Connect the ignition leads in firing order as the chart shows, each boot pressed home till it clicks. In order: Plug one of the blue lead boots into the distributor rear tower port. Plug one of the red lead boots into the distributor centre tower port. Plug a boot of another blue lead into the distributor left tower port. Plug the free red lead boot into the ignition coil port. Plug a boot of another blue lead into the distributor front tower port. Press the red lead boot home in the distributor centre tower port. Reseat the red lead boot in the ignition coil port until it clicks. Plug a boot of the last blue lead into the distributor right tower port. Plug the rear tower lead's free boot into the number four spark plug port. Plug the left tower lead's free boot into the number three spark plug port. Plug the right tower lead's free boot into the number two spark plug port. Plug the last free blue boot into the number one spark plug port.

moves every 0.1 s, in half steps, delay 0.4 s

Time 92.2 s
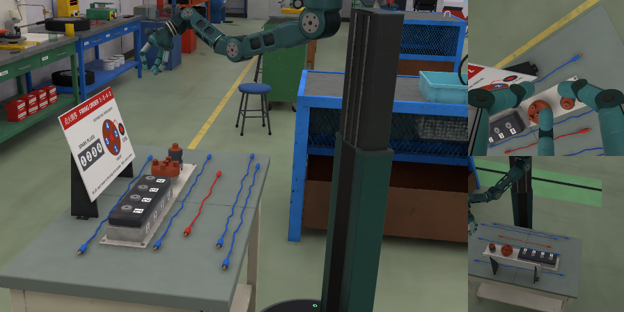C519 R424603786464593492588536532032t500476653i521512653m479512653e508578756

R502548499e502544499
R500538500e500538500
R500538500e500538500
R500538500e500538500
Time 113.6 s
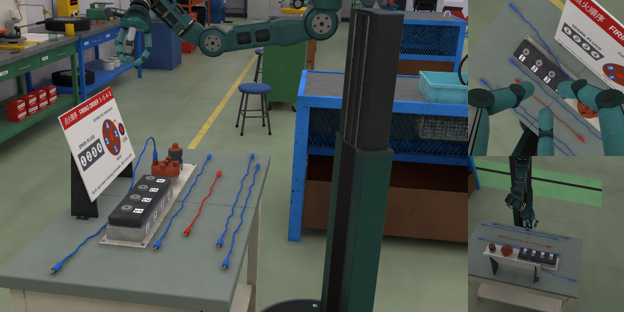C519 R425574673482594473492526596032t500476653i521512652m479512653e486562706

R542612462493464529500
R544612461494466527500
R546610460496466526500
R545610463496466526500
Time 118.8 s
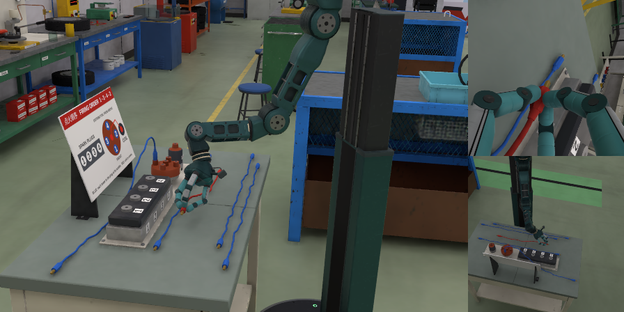C519 R467674646464564433423439483007t500484651i504502647m487507652e538623698

R476424591542488541500i489493492m523485484
R473428594541490534500i489492491m523484483
R473436599544494527500i489492491m523484483
R467452606547498519500m523484483
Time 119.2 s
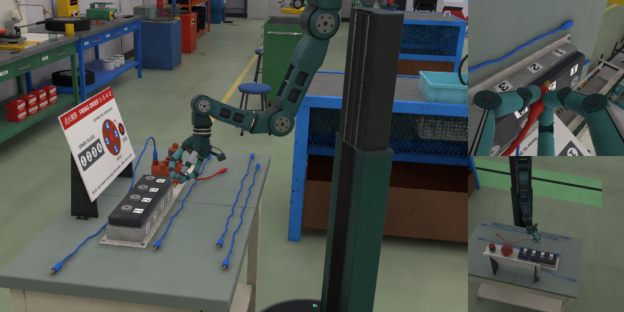C519 R460658666449569449450428452007t500484651i504502647m487507652e542625700

R465472611550502509500m522484483
R462496613552506495500m522484483
R461520611556510482500i489492492m522484483
R463538605559512475500i489492492m522484483
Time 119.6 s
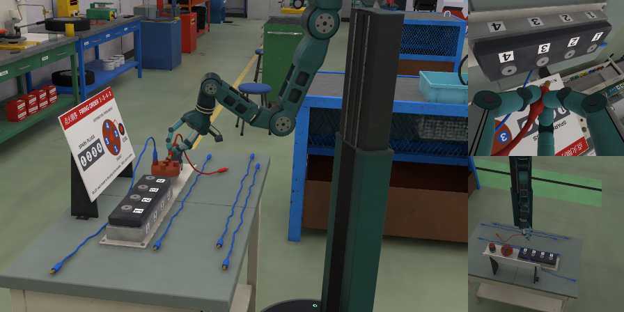C519 R454644689437571469467439428007t500484651i504502647m487507652e542625702

R470548596558510468500i489492492m522483483
R479556577550506470500i489492491m522483483
R486560558539504474500i489492492m522483483
R495554533524502485500i489492492m522483483
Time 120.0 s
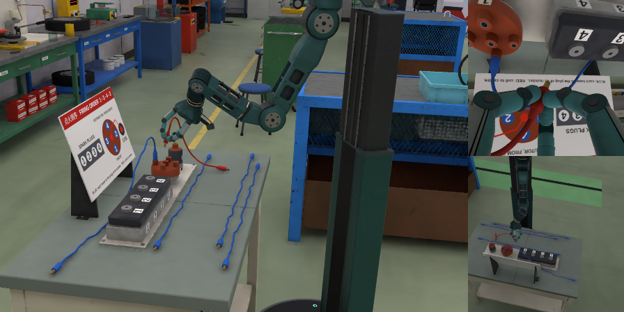C519 R447648714445583503458475413007t500484651i504502647m487507651e532621702

R500542511i489492492m522483483
R503524501i490492492m522483483
Rt499514493i496496497m515486489
Rt499513493i497496497m514487490
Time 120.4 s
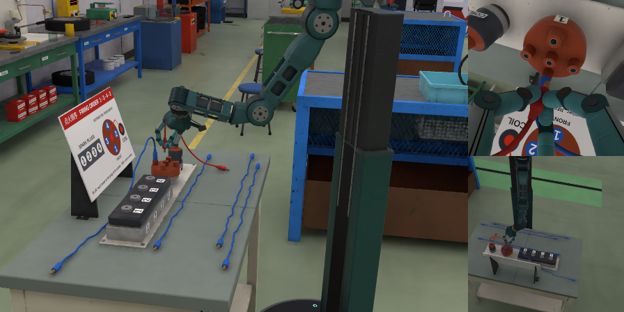C519 R444660727461587529453509412007t500484651i504502647m487507651e524616701

Ri497496497m514486490
Ri497496498m514486490
Rt499514492i496496497m515486489
R500502500502500499500i496496497m515486489
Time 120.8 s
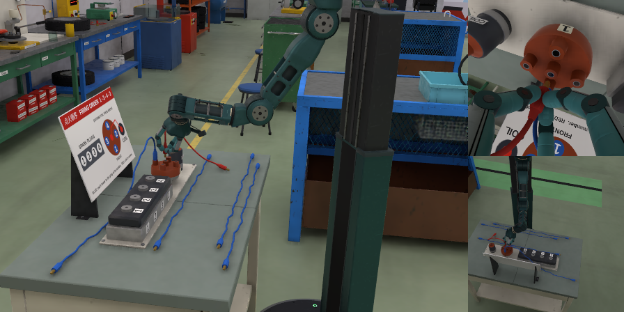C519 R444663728461587530453509412007t500484651i504502647m487507651e524617701

Ri496496497m515485489
R500506500t499515492i496495497m515485489
R500510500503500501500t499515492i496495497m516485488
R500512500t499515492i496495497m516485488
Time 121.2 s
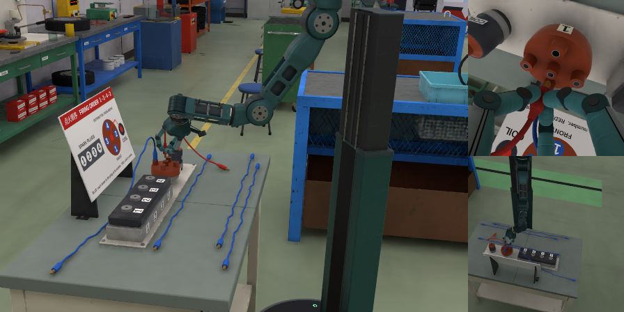C519 R444663728461587531453510412007t500484651i504502647m487507651e524616701

R500514500502500499500i496495497m516485488
R500514500i496495497m516484488
R500512500t499516492i496495497m516484488
R500508500t499516492i496495497m515484488
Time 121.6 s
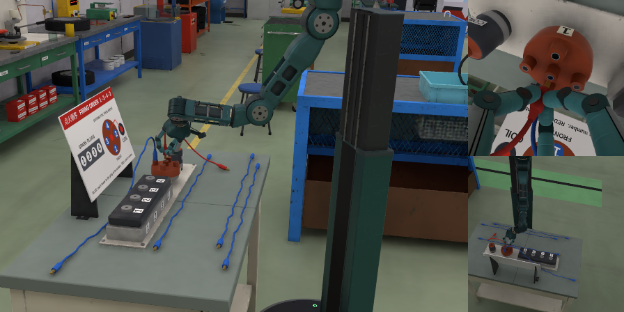C519 R444665728461586532453511412007t500484651i504502647m487507651e524617701

R500508500t499517490i494494496m518483486
Rt499520489i492493494m520482484
Rt499522487i490492492m523480481
Rt499522487i489491492m523480481
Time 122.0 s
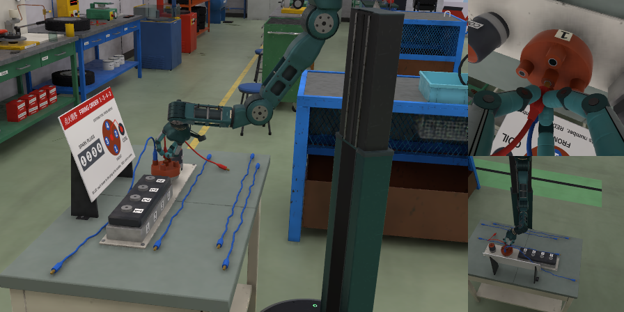C519 R444667728461586532453512412007t500484651i504502647m487507651e524616700

Rt499522487i490492492m523480481
Rt499522487i490492492m523480481
R499506503t499522487i490492493m523480481
R499508503t499522487i490492493m523480481
R498512501t499522487i490492493m523480481
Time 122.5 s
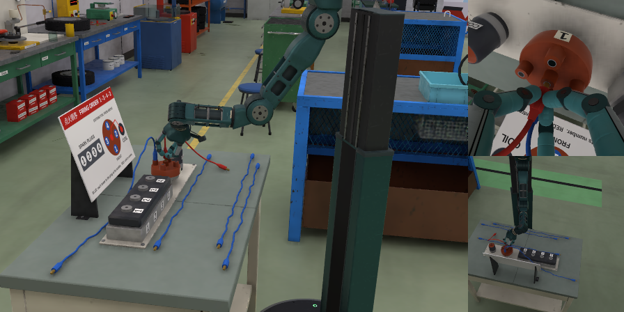C519 R444667728461586532453512412007t500484651i504502646m487507651e524616700

R498516501t499522487i490492493m523480481
R499518503t499522487i490492493m523480481
R499522503t499522487i491492493m523480481
R499526503t499522486i491492493m523479480
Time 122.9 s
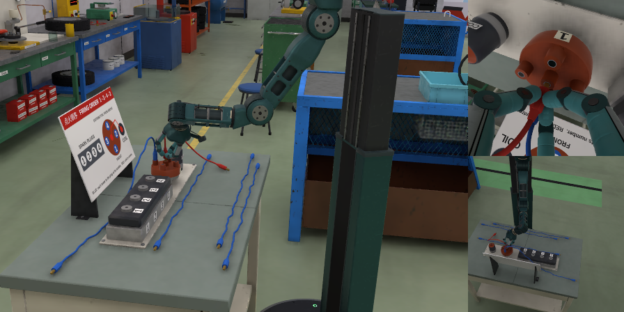C519 R444667728461586532453512412007t500484651i504502646m487507651e524616700

R497528503t499523486i490492493m524479480
R497524503t499523486i490491493m524479480
Rt500522487i483490486m529484478
R497514503i482490486
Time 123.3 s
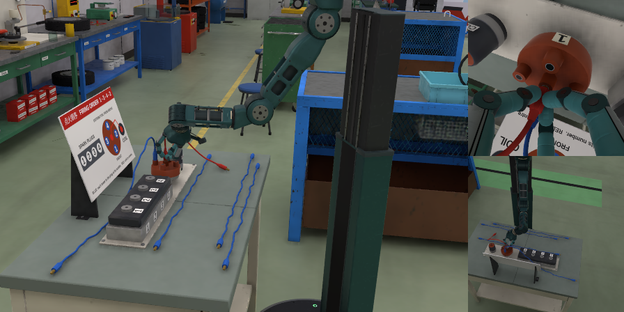C519 R444669727461586532453512412007t500485651i504502646m487507651e524616700

R499506503t500523487
R499498503
R498494501
R498494501t500522487
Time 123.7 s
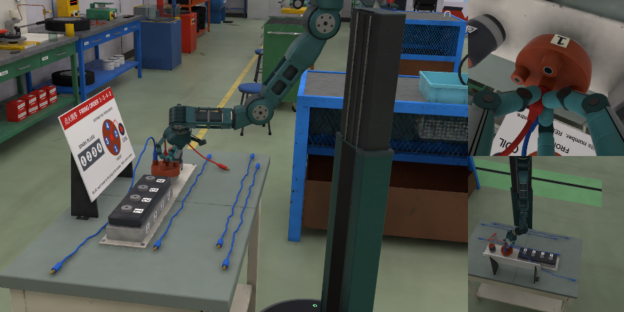C519 R444670727460586533453512413006t500485651i504502646m487507651e523616700

Rm528484479
hold
hold
R500498500t500514492i488493491m519489488
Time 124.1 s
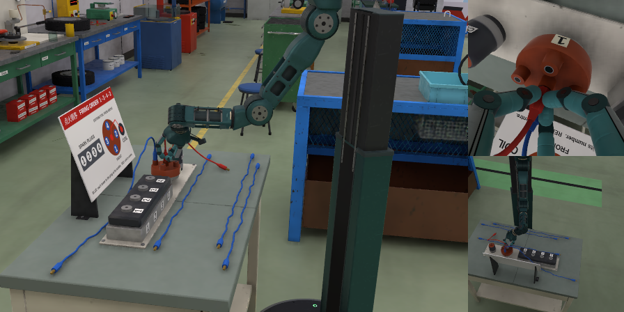C519 R444670728462587532453512412007t500484651i504502646m487507651e524616700

R500502500t500503499i497498499m505497498
Rt500499500i501500500m499500500
Rt500499500i502501500
Rt500499499m499501499
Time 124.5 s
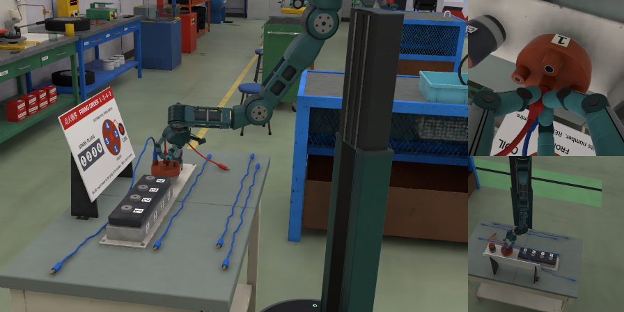C519 R444670728462587532453512412007t500484651i504502647m487507651e524616701

Rt500499499i502501500
Rm499501500
R500498500t500499500
R505486496
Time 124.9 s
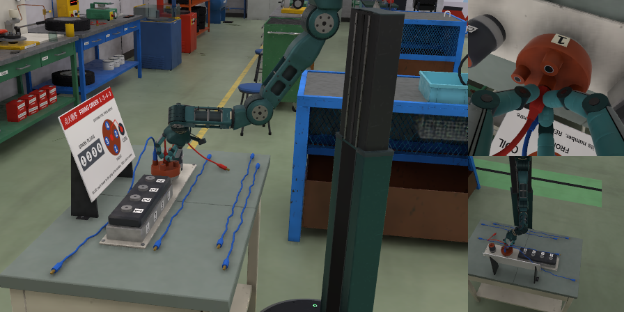C519 R444670728461586532453512412011t500482651i505503646m485508652e524616700

R509470496
R511446510503496497500
R512424532507492495500t500498501i507504502m497502500
R510420563511492491500t500497501i510506504m496503500
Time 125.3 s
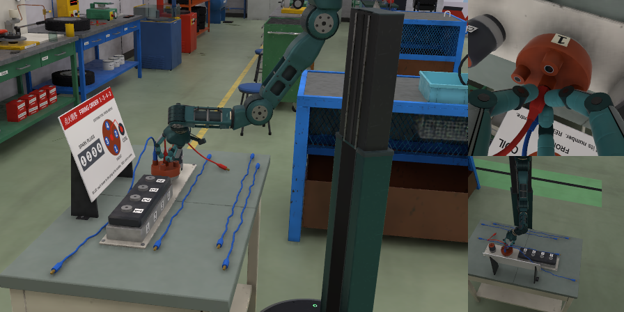C519 R444669727461586532453512412013t500481651i506504647m485509651e524616700

R509426590514492487500t500496501i511506504m495503500
R515436605517492484500i508505504m496502501
R527448608519494483500m498501501
R545460605521498482500i503502501
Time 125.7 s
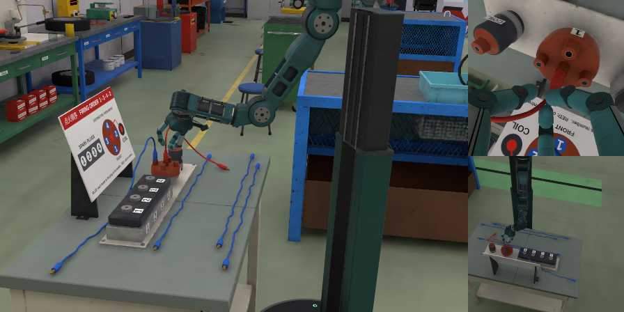C519 R447656732462586533457516411018t500480651i510506648m482510652e526618701

R564474598522502480500m501500500
R579496586522508480500
R590514577521512482500
R596532570519512483500
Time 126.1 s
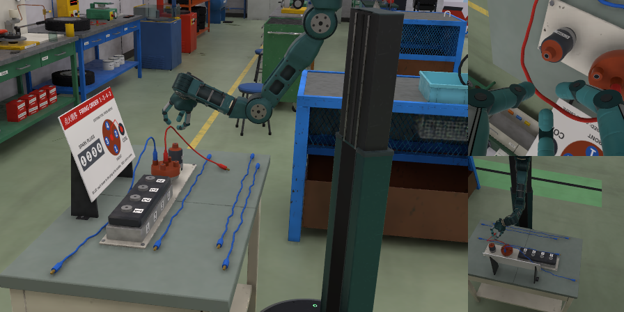C519 R453642758473586544465534413031t500476652i519511652m478513653e526618710

R595546563519510483500
R592556561519508483500
R588562558517504484500
R587566556515502485500
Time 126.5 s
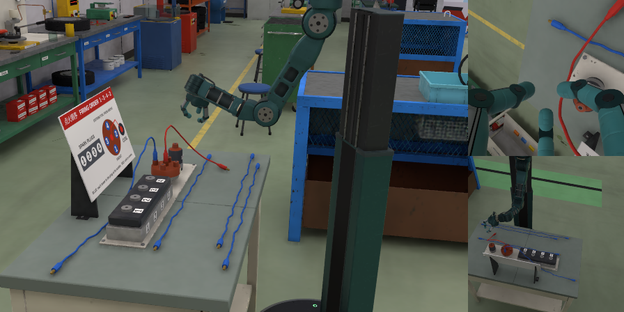C519 R473644776488581557466551421031t500476652i520512652m479512653e536622714

R587568556513500486500
R587566556513498484500
R591564554512498482500
R593560553511498480500
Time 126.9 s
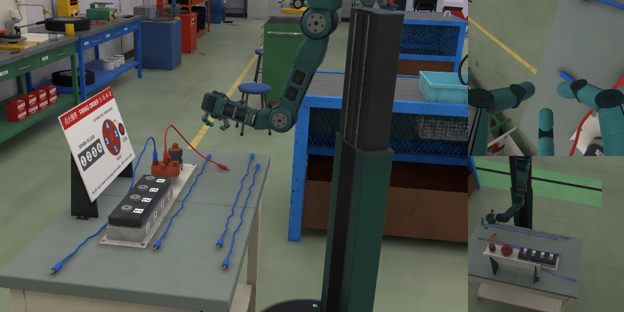C519 R491656787499575566469563429031t500476652i520512652m479512653e546626714

R589560551511496480500
R571568539508496483500
R550572524503498488500
R524554511
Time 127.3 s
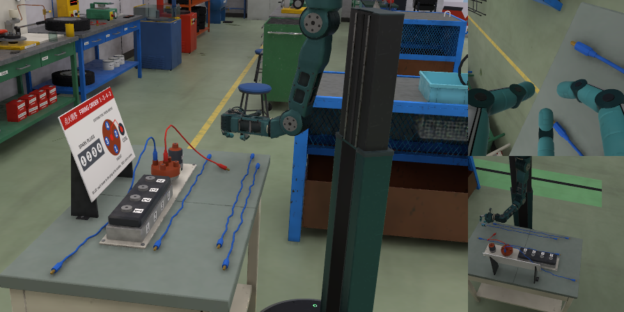C519 R511670800508568573479572434031t500476652i520512652m479512653e557629713

R507534501
R499516498500498500500
hold
hold
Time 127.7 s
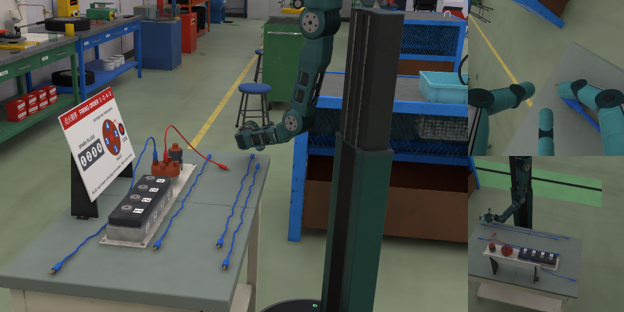C519 R526685807514564576489577437031t500476652i520512652m479512653e559629715

hold
R498502501500498500500
R498504501500494500500
R498506501500488500500
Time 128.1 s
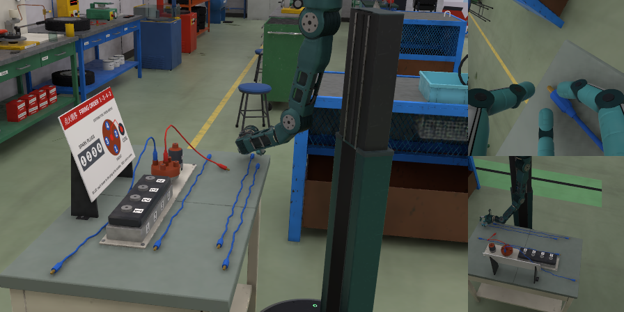C519 R525687807513564576490577437031t500476652i520512652m479512653e558629716

R498508501500484500500
R500516500500484500500
R500522500500488500500
R500520500
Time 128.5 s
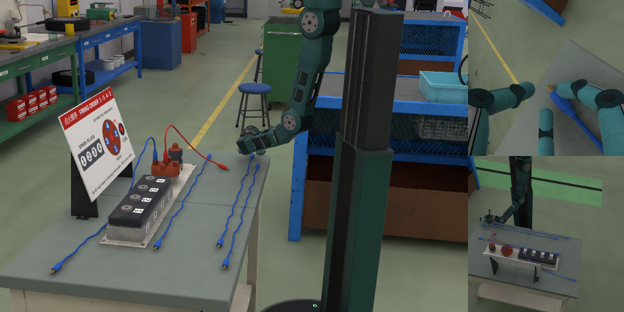C519 R525688807509564576493577436031t500476652i520512652m479512653e559629715

R498516501t500502501i498499501m503498500
R498510501t500507501i494496501m508496500
R501508497498498501500t500502499i497498499m503498499
Rt500512495i486492493m514492493
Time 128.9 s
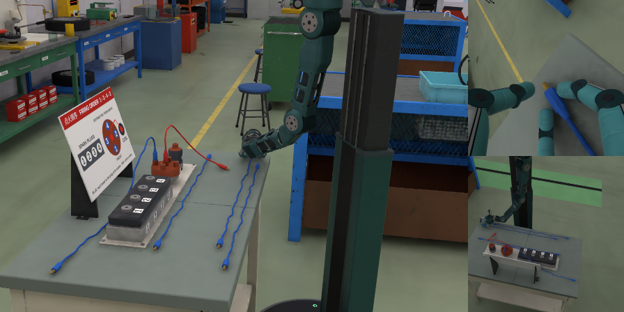C519 R525692807503564577498577436031t500476652i520512652m479512653e560629715

R502506499t500521489i475486484m525486484
R500504500t500526486i469482477m531482477
R498504501t500517490
Rt500512493i470483477m530483477
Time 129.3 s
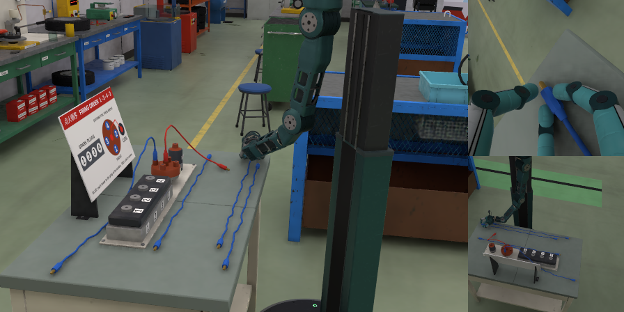C519 R524693807502564577498577436020t500481652i515509652m485509652e560629716

R499506498t500511493
hold
R500504500i471484478m529484478
Rt500510494i471484478m529484478
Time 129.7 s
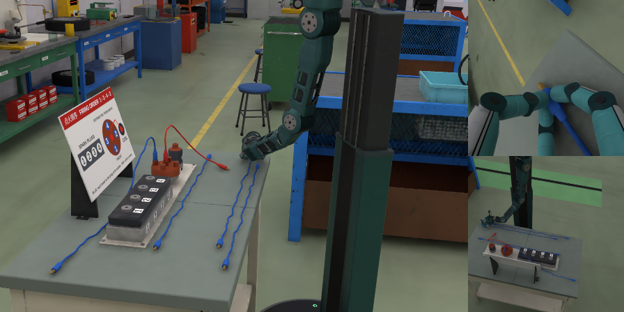C519 R525694807502564577498577436007t500495646i513507650m487507650e559629716

R500502500
hold
R500500500
R500490500i471485478m529485478
R497474499500502500500t500509494i471485478m529485478
R488446492501504506500i471485479m529485479
